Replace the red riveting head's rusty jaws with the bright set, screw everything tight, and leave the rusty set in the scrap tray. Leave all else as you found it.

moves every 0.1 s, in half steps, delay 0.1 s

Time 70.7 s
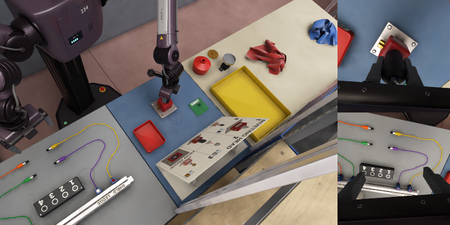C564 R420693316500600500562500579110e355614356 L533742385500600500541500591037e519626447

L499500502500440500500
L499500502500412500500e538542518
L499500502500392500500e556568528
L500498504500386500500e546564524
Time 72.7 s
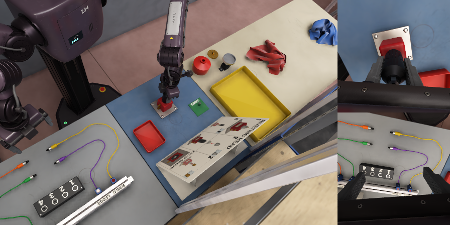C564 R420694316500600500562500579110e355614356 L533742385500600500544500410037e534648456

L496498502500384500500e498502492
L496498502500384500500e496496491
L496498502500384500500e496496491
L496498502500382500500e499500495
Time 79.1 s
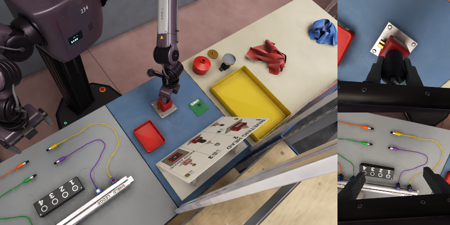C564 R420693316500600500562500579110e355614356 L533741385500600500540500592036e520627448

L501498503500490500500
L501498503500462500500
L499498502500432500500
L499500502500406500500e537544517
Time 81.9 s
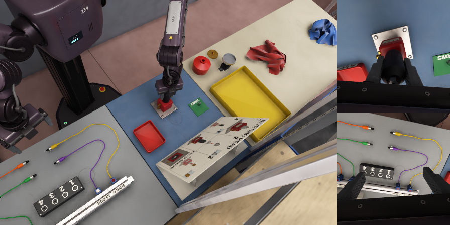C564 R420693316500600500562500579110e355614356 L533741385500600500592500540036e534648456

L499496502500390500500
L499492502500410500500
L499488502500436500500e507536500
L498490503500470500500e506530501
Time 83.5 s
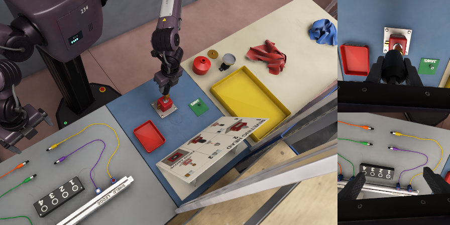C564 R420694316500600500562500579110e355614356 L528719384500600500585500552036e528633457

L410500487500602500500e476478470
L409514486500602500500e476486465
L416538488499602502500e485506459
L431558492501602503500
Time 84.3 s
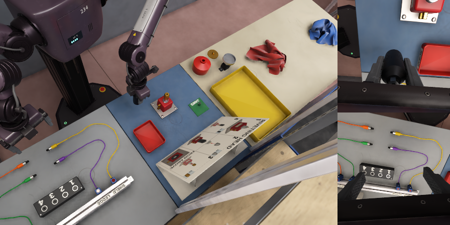C564 R420694316500600500562500579110e355614356 L500740379500600501551501414036e521632443

L501554503497590501500e486508473
L501534503497574501500
L501514503498542499500
L500502504500514500500
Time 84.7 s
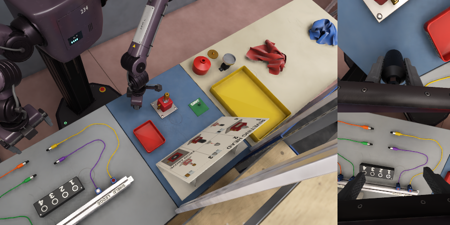C564 R420694316500600500562500579110e355614356 L500751379500600500491500400036e518634437

hold
L501496503
hold
hold
L499508502
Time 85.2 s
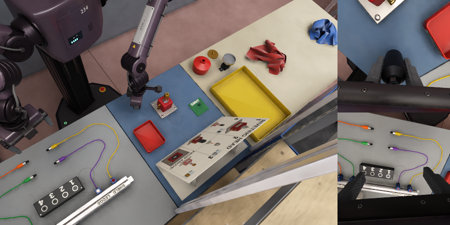C564 R420693316500600500562500579110e355614356 L500751379500600500488500401036e518634436

L499522502
L498532503
L500532504
L501524503e511532493
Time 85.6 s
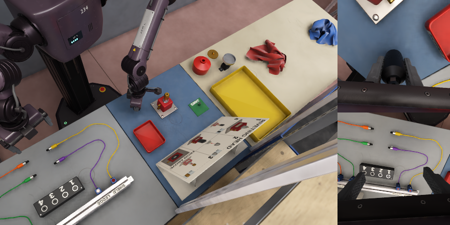C564 R420693316500600500562500579110e355614356 L500756379500600500488500401036e518637435

L501514503e513528498
L498506503e505514499
L498500503
hold
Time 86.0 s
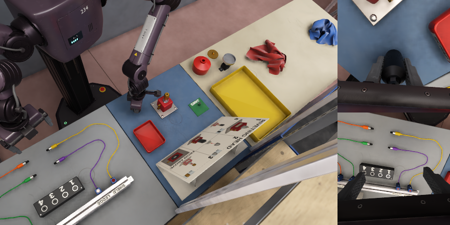C564 R420694316500600500562500579110e355614356 L500760379500600500488500401036e520642434

hold
L499500502500500500512
hold
hold
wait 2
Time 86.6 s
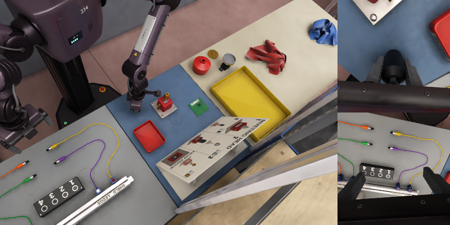C564 R420693316500600500562500579110e355614356 L500760379500600500489500401036e520642434

L500500504
L500496504500506500500
L501484503500534500500
L501468503500568500500e492472507
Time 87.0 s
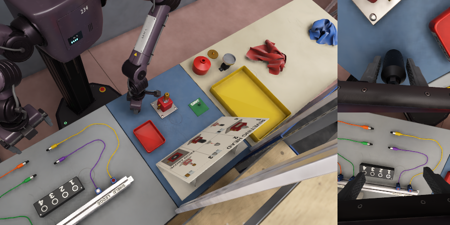C564 R420694316500600500562500579110e355614356 L500760379500600500487500401048e520642434

L498448503500590500500e490462513
L499430502500600500500
L502416504500604500500
L509410505500604500500
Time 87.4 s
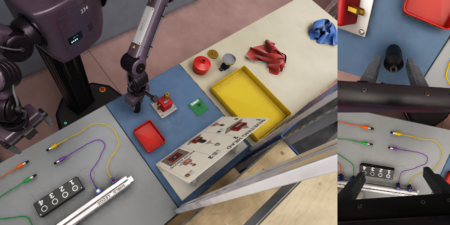C564 R420693316500600500562500579110e355614356 L500749379500600500430500428048e517633437

L527416509500604500500e464432534
L547430511499606502500e464442534
L568454514501606503500
L583476516500604500500
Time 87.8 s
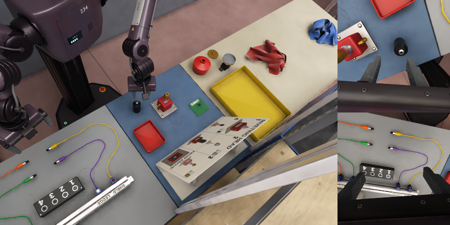C564 R420694316500600500562500579110e355614356 L506731380500600500400500501048e509617445

L588490516500602500500
L583498516500598500500e511506504
L568506514500600500500e534524508
L554516515500602500500e539530504
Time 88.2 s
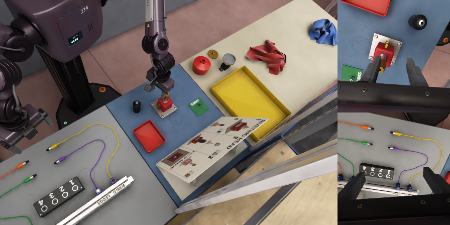C564 R420693316500600500562500579110e355614356 L524728383500600500430500571048e508614448

L535532511500604500500e533532496
L518546506498604499500e529536487
L505546503498596499500e521534484
L501534503501582498500e514526485
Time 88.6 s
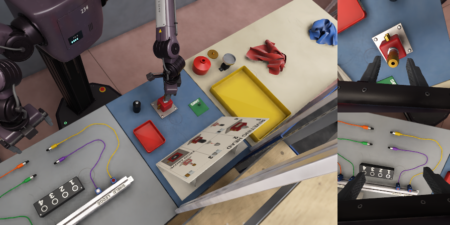C564 R420693316500600500562500579110e355614356 L533735385499600500502500600048e516621448

L498518503501550498500e506516490
L498504503500518500500
hold
L501498503
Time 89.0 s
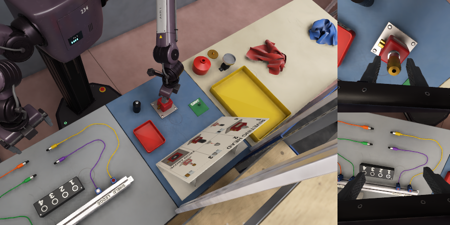C564 R420694316500600500562500579110e355614356 L533740385500600501541499591048e517624447

hold
hold
L499500502500500500460
L498498503500500500460
L500498504498500499460
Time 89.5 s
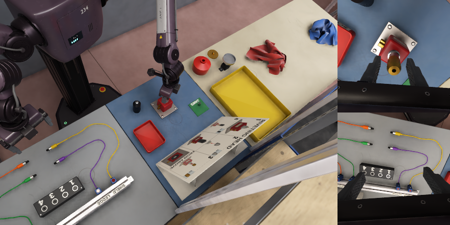C564 R420693316500600500562500579110e355614356 L533740385500600501541499591048e517624447

hold
hold
L499500502500500500462
hold
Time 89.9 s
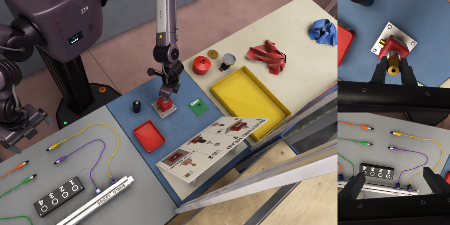C564 R420693316500600500562500579110e355614356 L533740385500600500541500591024e517624447

hold
L499500502500490500500
L499500502500462500500
L499500502500430500500e528526512
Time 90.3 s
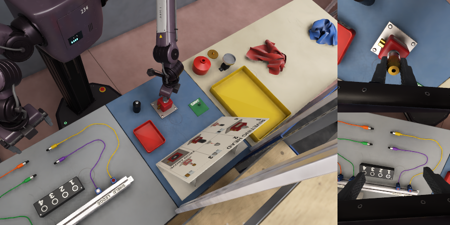C564 R420693316500600500562500579110e355614356 L533740385500600500534500594023e517624447

L499500502500404500500e553554524
L499500502499388502500e557568526
L500500504499384502500
L500500504500382500500
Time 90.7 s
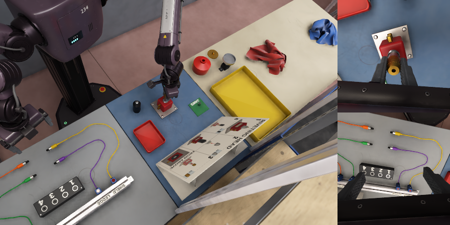C564 R420694316500600500562500579110e355614356 L533740385500600500461500592023e527634452

L500500504500382500500
L500500504500384500500
L500500504500384500500
L499500506500382500500e510522503
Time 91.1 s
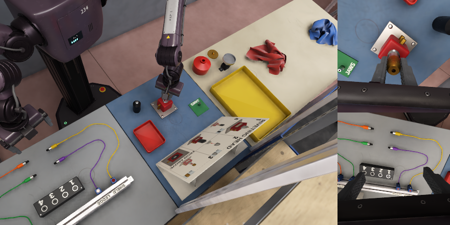C564 R420694316500600500562500579110e355614356 L533740385500600500404500527023e531641454

L497500505500382500500
L497500505500384500500
L497500505500384500500e507522500
L497500505500384500500e501504498
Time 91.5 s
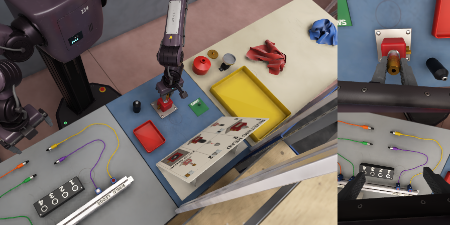C564 R420694316500600500562500579110e355614356 L533740385500600500419500441023e533646456

L497500505500384500500e498498496
L495500504500382500500e499500495
L495500504500382500500e500504496
L495500504500384500500e498502492
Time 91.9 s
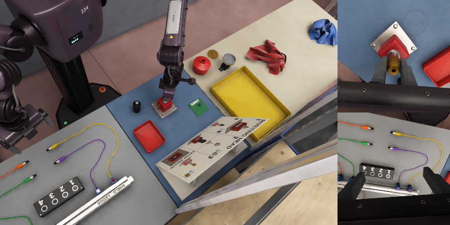C564 R420693316500600500562500579110e355614356 L533740385500600500496500400023e534647456

L495500504501384498500e497500494
L496500502500384500500e498502492
L496500502500384500500e498500492
L496500502500384500500e498500492
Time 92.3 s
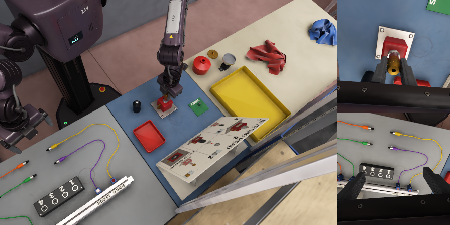C564 R420693316500600500562500579110e355614356 L533740385500600500576500435023e534647456

L496500502500384500500e500506493
L496500502500384500500e498502492
L497500501500384500500e498502492
L497500501500384500500e498502492
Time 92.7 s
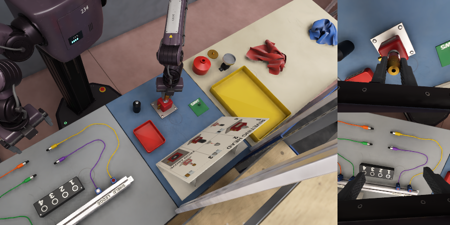C564 R420693316500600500562500579110e355614356 L533740385500600500598500518023e534647456

L499500502500382500500e500506493
L499500502500392500500
L499500502500414500500
L499500502500436500500e510542499
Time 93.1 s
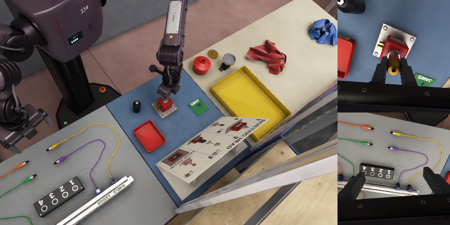C564 R420693316500600500562500579110e355614356 L533740385500600500552500585023e534648456

L499500502500466500500e511544502
L501500503500490500500
hold
hold
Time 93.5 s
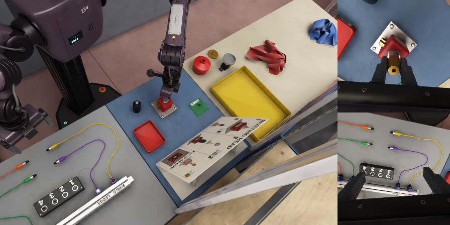C564 R420693316500600500562500579110e355614356 L533740385500600500532500595023e536655457

L501500503500500500512
hold
hold
hold
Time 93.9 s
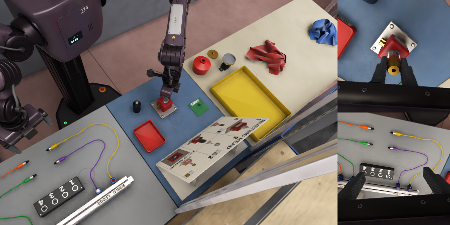C564 R420693316500600500562500579110e355614356 L533740385500600500532500595032e536655457

L498498503500506500500
L496498502500530500500e492474493
L498498503500558500500e485452489
L501498503500588500500
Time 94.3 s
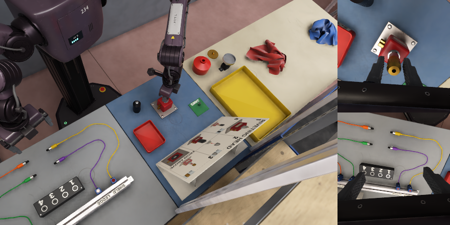C564 R420693316500600500562500579110e355614356 L533740385500600500547500588035e535653456

L499498502499608502500e488468493
L500500504499614502500
L501498503500616500500
L501498503500616500500
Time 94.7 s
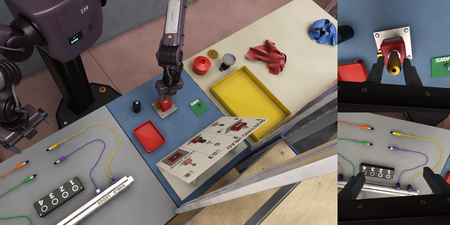C564 R420694316500600500562500579110e355614356 L533740385500600500597500526035e533644455

L498498503500616500500
L498498503500618500500
L498500503500618500500
L501498503498616499500
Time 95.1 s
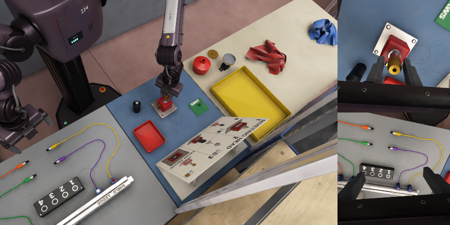C564 R420693316500600500562500579110e355614356 L533740385500600500580500440035e531640454

L501498503500616500500
L501498503500616500500e492490493
L499500502499616502500e503506499
L499500502499616502500e504508500
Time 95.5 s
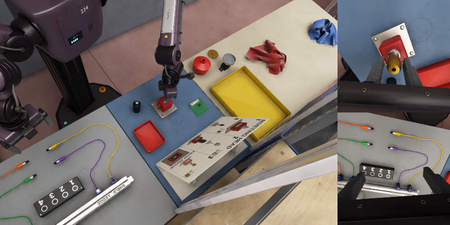C564 R420694316500600500562500579110e355614356 L533740385500600500504500400035e528636453

L501498503500618500500e499502497
L500498504498618499500e499502497
L498498503500616500500e499502497
L499498502500616500500e500502496
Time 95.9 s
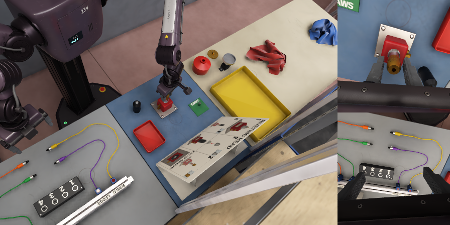C564 R420694316500600500562500579110e355614356 L533740385500600500424500435035e529637453

L499498502500616500500e501502498
L501500503500616500500
L500500504500618500500e499500497
L498498503499618502500e503506499
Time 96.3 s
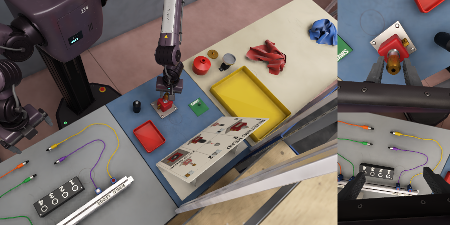C564 R420693316500600500562500579110e355614356 L533740385501600500402500519035e528636453

L500500504499616502500e499502497
L501498503500616500500e499502495
L499498502500616500500
L499500502500616500500
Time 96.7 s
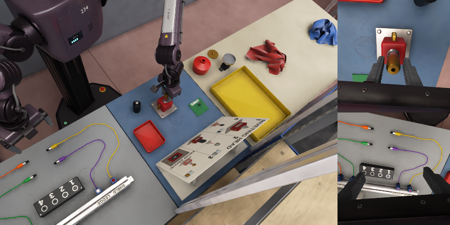C564 R420693316500600500562500579110e355614356 L533740385500600500454500589035e528636453

L500500504500614500500
L498498503500594500500
L499498502500572500500e456454472
L501498503500542500500e451452469
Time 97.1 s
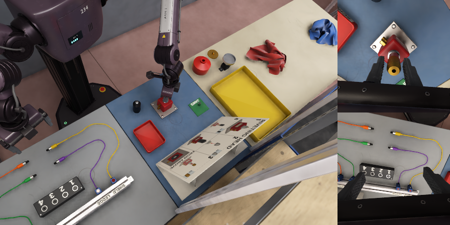C564 R420693316500600500562500579110e355614356 L533740385500600500529500596035e525631451

L500496504500514500500
hold
hold
hold
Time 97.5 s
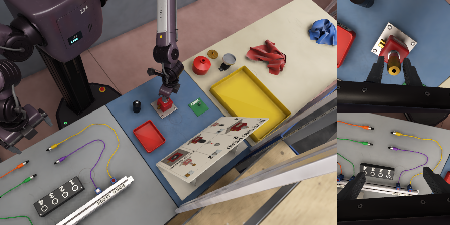C564 R420694316500600500562500579110e355614356 L533740385500600501541499591035e519625447

hold
L499498502500500500465
hold
hold
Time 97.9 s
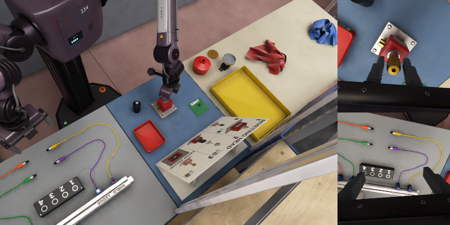C564 R420694316500600500562500579110e355614356 L533740385500600501541499591035e519625447

hold
hold
hold
hold
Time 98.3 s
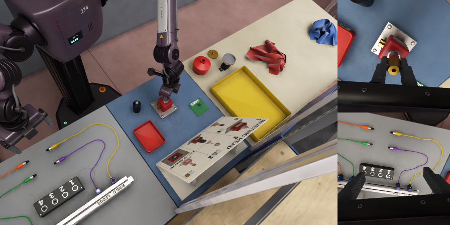C564 R420693316500600500562500579110e355614356 L533740385500600500541500591023e519625447

hold
L499500502500488500500
L499500502500462500500
L499500502500432500500
L499500502498404499500e542546520
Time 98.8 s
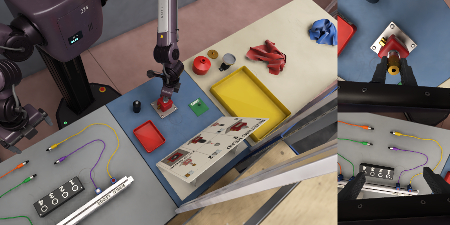C564 R420693316500600500562500579110e355614356 L533740385500600500522500598023e520626448

L499500502498390499500e557570529
L500500504500384500500
L500500504500382500500
L500500504500382500500
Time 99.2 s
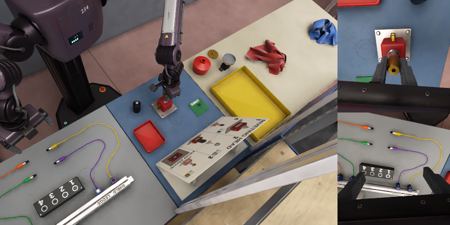C564 R420693316500600500562500579110e355614356 L533740385500600500442500581023e529637453

L500500504500384500500
L500500504500384500500
L500500504500384500500e507520500
L497500505500382500500
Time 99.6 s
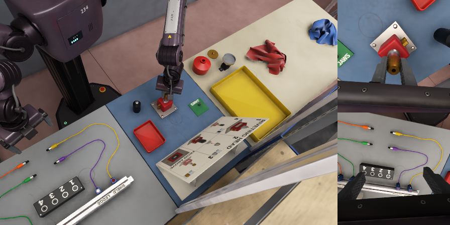C564 R420694316500600500562500579110e355614356 L533740385500600500400500505023e532643455

L497500505500382500500
L497500505500384500500e501506498
L497500505500384500500
L497500505500384500500e499502495
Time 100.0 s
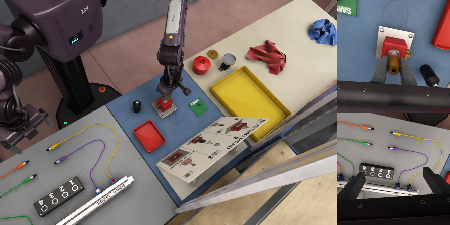C564 R420694316500600500562500579110e355614356 L533740385500600500434500425023e534646456

L497500505500384500500
L497500505500384500500e500506493
L495500504500382500500e494492490
L496500502500382500500
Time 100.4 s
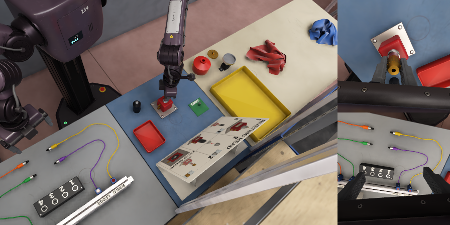C564 R420693316500600500562500579110e355614356 L533740385500600500518500402023e534647456

L496500502500384500500e499502495
L496500502500384500500e495494493
L496500502500384500500e497496494
L496500502500384500500e499500495
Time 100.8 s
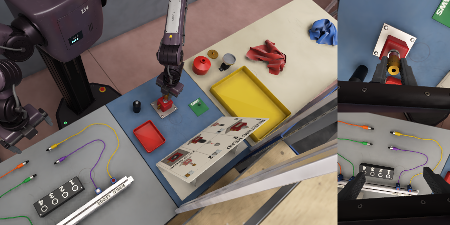C564 R420693316500600500562500579110e355614356 L533739385500600500588500453023e534646456

L496500502500384500500e500504496
L498500503500384500500e500504496
L499500502500382500500e499502495
L499500502500382500500
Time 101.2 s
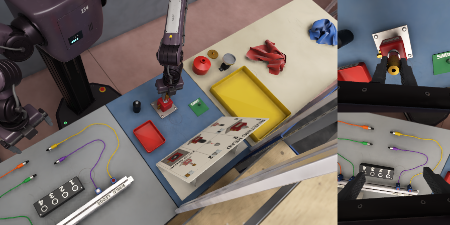C564 R420693316500600500562500579110e355614356 L533739385500600500592500539023e534646456

L499500502500390500500
L499500502500410500500
L499500502500436500500e511542502
L499500502500468500500
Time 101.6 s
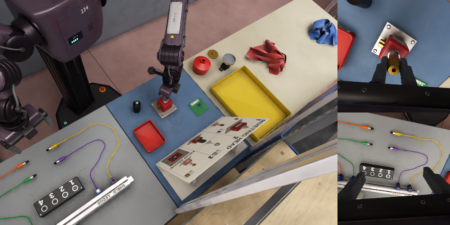C564 R420693316500600500562500579110e355614356 L533739385500600500540500592023e535650456

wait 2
L499500502500500500500
hold
L501500503500500500512
hold
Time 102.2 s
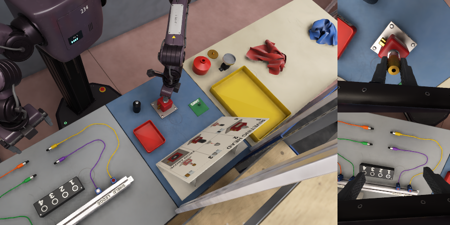C564 R420693316500600500562500579110e355614356 L533739385500600500532500595023e536655457

hold
hold
hold
L498498503
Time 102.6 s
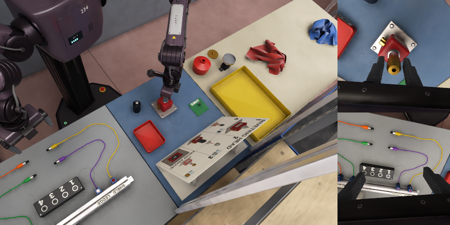C564 R420694316500600500562500579110e355614356 L533740385500600500532500595035e536655457

L498498503500512500500
L498498503500540500500e491470495
L498498503500568500500e484450491
L501498503500594500500
